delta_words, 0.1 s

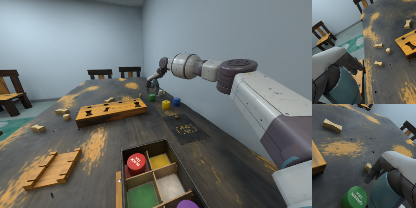R -31 262 845, 0 100 0, -81 0 59, 45, tips 21 13 153, 21 103 155, 9 54 93. L -480 38 171, 0 100 0, 56 0 -83, 119, tips 21 14 152, 30 -130 154, 6 -130 154. Base. Head -34 24. Camera 1325, 0 41 91, 100 0 0

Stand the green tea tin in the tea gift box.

R left 1 down 3 near 2 tipaway 0 close 1t500500500i500500500m500500500 L right 0 B500500500
